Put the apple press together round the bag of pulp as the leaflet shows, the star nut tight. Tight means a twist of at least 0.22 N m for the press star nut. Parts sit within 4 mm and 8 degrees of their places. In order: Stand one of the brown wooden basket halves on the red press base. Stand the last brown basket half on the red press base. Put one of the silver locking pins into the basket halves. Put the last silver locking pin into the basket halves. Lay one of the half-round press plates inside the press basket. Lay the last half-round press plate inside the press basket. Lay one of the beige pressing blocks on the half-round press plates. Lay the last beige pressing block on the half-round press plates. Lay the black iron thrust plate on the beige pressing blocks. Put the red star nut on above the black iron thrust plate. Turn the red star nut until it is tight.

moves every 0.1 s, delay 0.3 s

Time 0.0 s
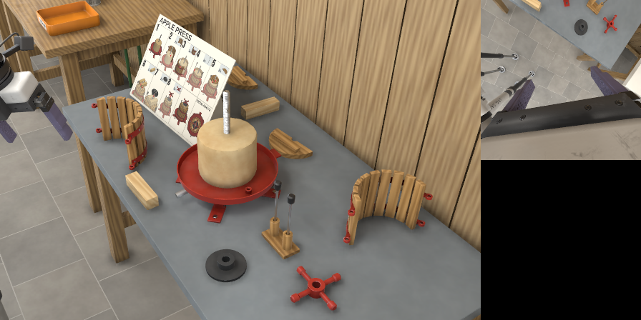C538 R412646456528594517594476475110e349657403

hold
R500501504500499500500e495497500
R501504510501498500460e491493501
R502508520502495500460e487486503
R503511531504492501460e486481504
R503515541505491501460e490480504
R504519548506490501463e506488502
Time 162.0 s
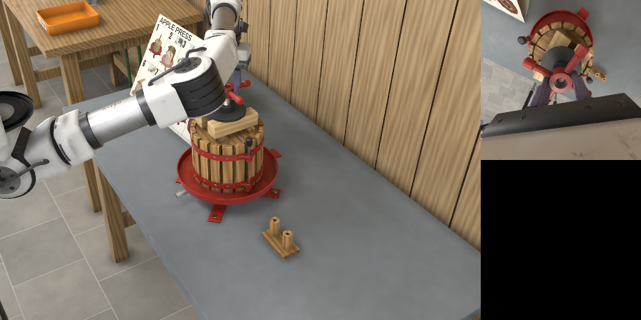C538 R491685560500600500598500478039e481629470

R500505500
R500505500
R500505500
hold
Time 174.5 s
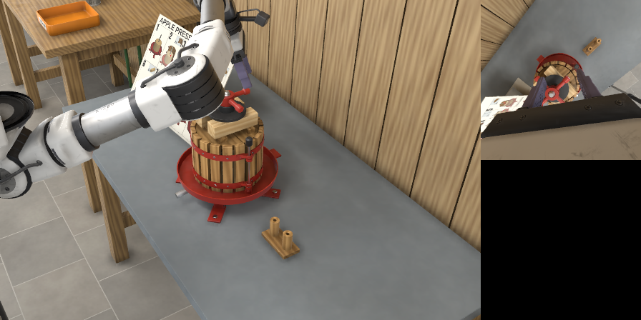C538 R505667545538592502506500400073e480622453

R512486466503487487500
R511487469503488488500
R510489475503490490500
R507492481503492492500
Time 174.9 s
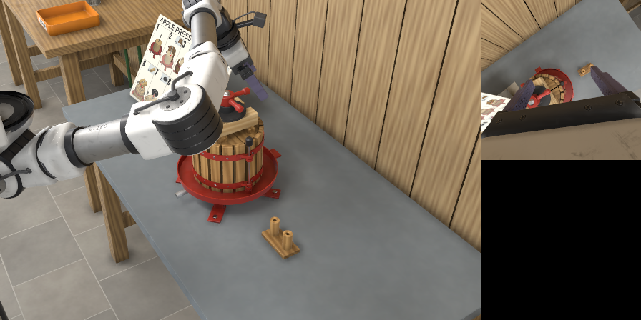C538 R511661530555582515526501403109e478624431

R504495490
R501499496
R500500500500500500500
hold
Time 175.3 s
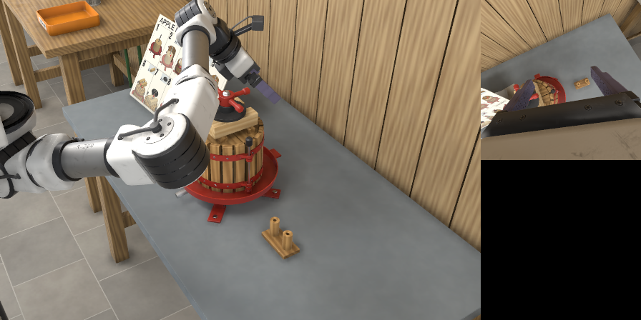C538 R514658521561575525537500407109e475627417

hold
hold
hold
hold
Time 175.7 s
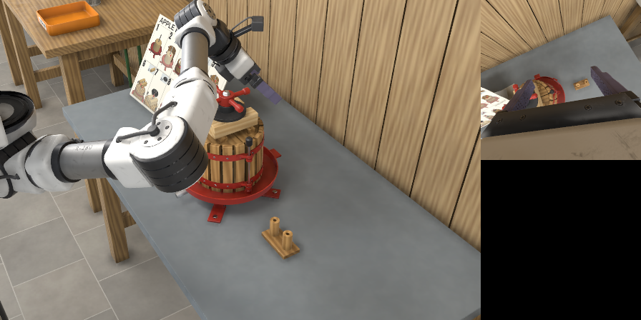C538 R514658521561575525537500407109e475627417

hold
hold
hold
hold
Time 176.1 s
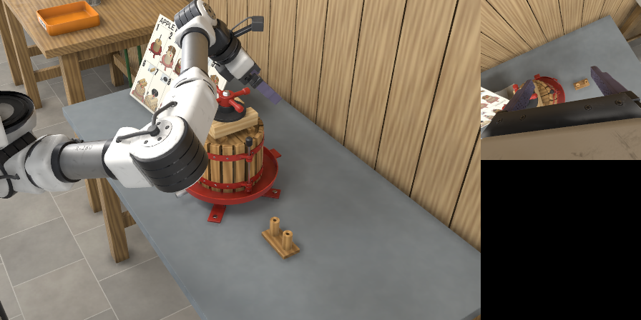C538 R514658521561575525537500407109e475627417

done
